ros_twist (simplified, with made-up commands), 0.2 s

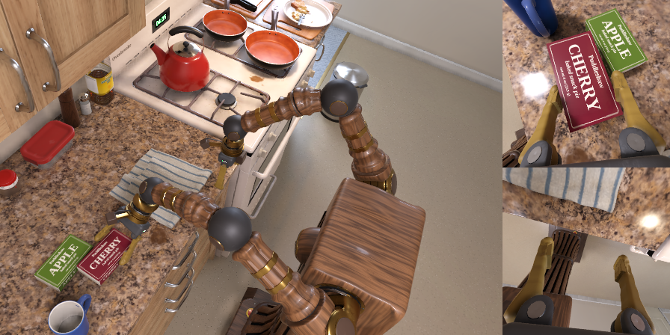R 466 -140 86, 0 0 -100, 0 -100 0, 100. L 624 239 63, 26 60 -76, 96 -22 15, 80. Camera 210 629 1128, 15 -62 -77, -90 -41 16

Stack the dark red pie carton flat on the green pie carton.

right_twist: {linear: {x: 0.000, y: 0.000, z: 0.000}, angular: {x: 0.00, y: 0.00, z: 0.00}}
right_gripper: {position: 0.100}
left_twist: {linear: {x: 0.181, y: 0.109, z: 0.008}, angular: {x: 0.00, y: 0.00, z: -0.57}}
left_gripper: {position: 0.074}
